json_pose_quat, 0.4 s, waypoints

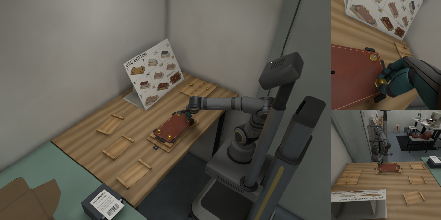R 357 100 56, -1 0 -100, 64 -77 -1, 9, tips 12 28 104, 21 48 105, 5 50 105. Base. Camera -179 1008 1006, 46 -60 -65, -79 -62 1
{"arm": {"position": [0.357, 0.100, 0.056], "rotation": [0.001, -0.940, -0.340, 0.006], "gripper": 0.009, "thumb": [0.012, 0.028, 0.104], "index": [0.021, 0.048, 0.105], "middle": [0.005, 0.050, 0.105]}, "base": [0.000, 0.000, 0.000]}

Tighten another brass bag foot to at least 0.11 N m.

{"arm": {"position": [0.358, 0.099, 0.057], "rotation": [0.002, -0.999, -0.044, -0.001], "gripper": 0.000, "thumb": [0.016, 0.040, 0.100], "index": [0.019, 0.041, 0.102], "middle": [0.005, 0.044, 0.102]}}
